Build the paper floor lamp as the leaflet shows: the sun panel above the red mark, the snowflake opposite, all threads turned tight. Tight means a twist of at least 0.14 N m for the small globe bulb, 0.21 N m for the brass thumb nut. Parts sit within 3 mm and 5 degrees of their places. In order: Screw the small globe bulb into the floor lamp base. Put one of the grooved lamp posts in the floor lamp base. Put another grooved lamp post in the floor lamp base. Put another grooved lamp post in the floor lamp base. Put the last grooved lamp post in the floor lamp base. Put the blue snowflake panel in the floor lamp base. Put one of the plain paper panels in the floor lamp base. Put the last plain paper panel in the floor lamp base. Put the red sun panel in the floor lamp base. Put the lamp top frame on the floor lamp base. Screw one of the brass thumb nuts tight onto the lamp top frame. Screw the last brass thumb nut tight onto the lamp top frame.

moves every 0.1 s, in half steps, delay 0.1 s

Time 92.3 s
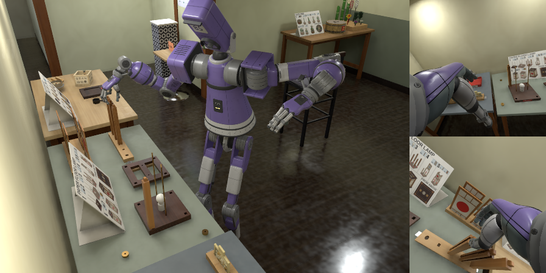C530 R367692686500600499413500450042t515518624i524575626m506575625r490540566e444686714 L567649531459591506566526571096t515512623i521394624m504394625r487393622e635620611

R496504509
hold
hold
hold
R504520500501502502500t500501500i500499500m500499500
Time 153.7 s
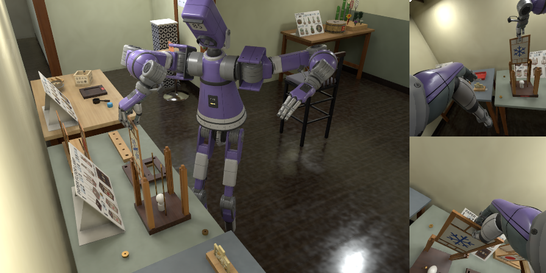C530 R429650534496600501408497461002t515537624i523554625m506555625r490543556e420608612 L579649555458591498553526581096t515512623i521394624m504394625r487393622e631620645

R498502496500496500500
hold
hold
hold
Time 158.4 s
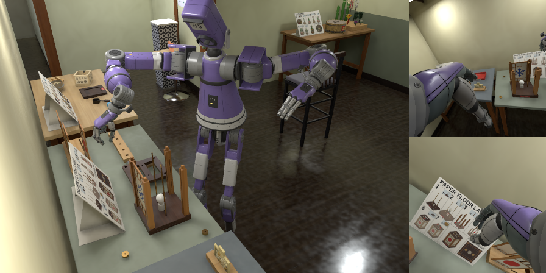C530 R386689573497600500411498454021t515529625i523565626m506565625r490540566e389625653 L579649555458591498553526581096t515512623i521394624m504394625r487393622e631620645

R416498573499500498500
R418502574
R415500576
R414500574500500500500
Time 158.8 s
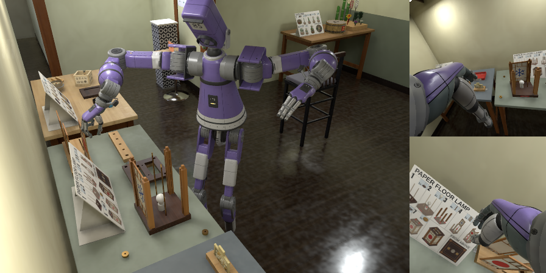C530 R368689589498600500411498454022t515528624i523566626m506565625r490540566e387629674 L579649555458591498553526581096t515512623i521394624m504394625r487393622e631620645

R416504573
R418506574500498500500m500501500
R417508575
R417510575500500500500
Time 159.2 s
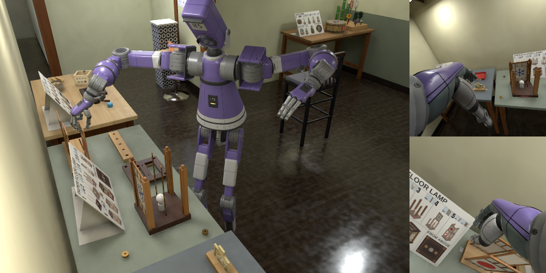C530 R350689605499600500412499453022t515528624i523566626m506565625r490540566e389633689 L579649555458591498553526581096t515512623i521394624m504394625r487393622e631620645

R415514576
R418516572499500498500
R418518572e510510520
R418520572500498500500e505510511
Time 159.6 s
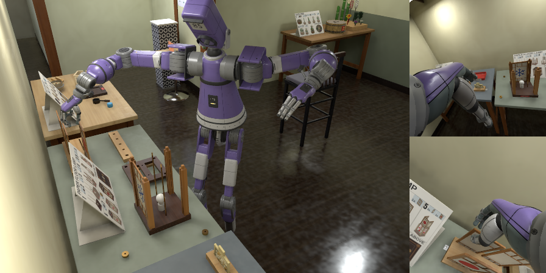C530 R330693623500600500412500453023t515528624i523566626m506566625r490540566e391636699 L579649555458591498553526581096t515512623i521394624m504394625r487393622e631620645

R420522573e504506503
R427522568e497500495
R439520553
R453518541
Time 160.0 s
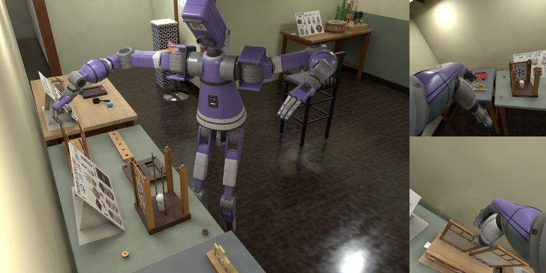C530 R315697637500600500412500452023t515528624i523566626m506566625r490540566e391636698 L579649556458591498553526581096t515512623i521394624m504394625r487393622e631620646

R475508521
hold
hold
R500500500
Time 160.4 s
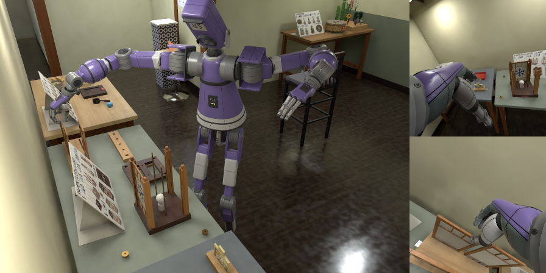C530 R311699641500600500412500452023t515528624i523566626m506566625r490540566e391636696 L579649555458591498553526581096t515512623i521394624m504394625r487393622e631620645

hold
hold
R500516500t500501500i500499500m500499500
R500532500t500503500i500497500m500497500
R500542500t500504499i500498499m500498499
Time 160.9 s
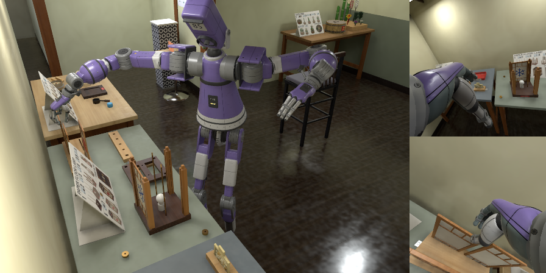C530 R311701641500600500412500452022t515528624i523565626m506566625r490540566e391636696 L579649555458591498553526581096t515512623i521394624m504394625r487393622e631620645

R500544500t501508498i500496499m500496499r500500497
R501542502t500501500i500499500m500499500r500500501
R501538502t500502500i500498500m500498500r500500499
R500524500t500505499i500497499m500497499r500500498
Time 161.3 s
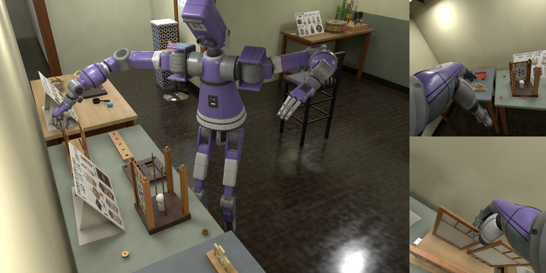C530 R311710641500600500412500452014t515533624i523562625m506562625r490540565e390637693 L579649555458591498553526581096t515512623i521394624m504394625r487393622e631620645

Rt500499500i500501500m500499500r500500501
R500500500t500502500i500499500m500498500r500500501
Rt500498501i500501501m500500501r500500502
Rt500502501i500497501m500496501r500500501
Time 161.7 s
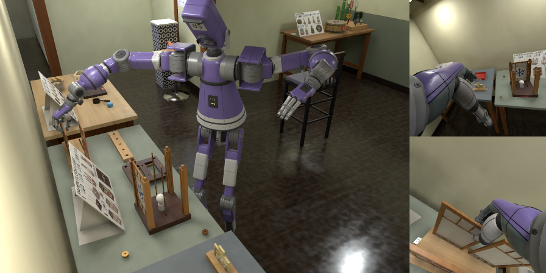C530 R311712641500600500412500452011t515535624i523561625m506560625r490540566e389637692 L579649555458591498553526581096t515512623i521394624m504394625r487393622e631620645

Rt500503501i500497501
Rt500504500i500495500m500495500
Rt500505500i500494500m500494500
Rt500505500i500494500m500494500
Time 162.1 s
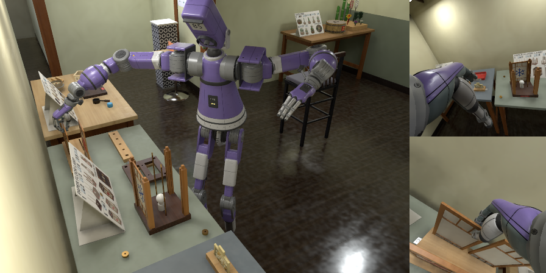C530 R311712641500600500412500452005t515537625i523557626m506557626r490540566e389637692 L579649555458591498553526581096t515512623i521394624m504394625r487393622e631620645

Rt499500500i500494500m500500499
Rt500505498i500498499m500498498r500500499
Rt501511496i499497498m499496497r500500497
Rt501513495i499497497m499495497
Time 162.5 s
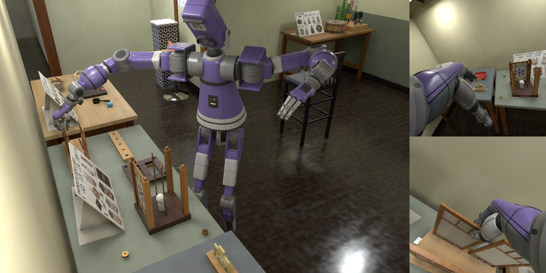C530 R311712641500600500412500452003t515537625i524554626m507555625r490540566e389637692 L579649555458591498553526581096t515512623i521394624m504394625r487393622e631620645

Rt501512496i499496498m499495498r500500497
R500496500i499494498m500494498r500500497
R500492500
R500486500r500500497
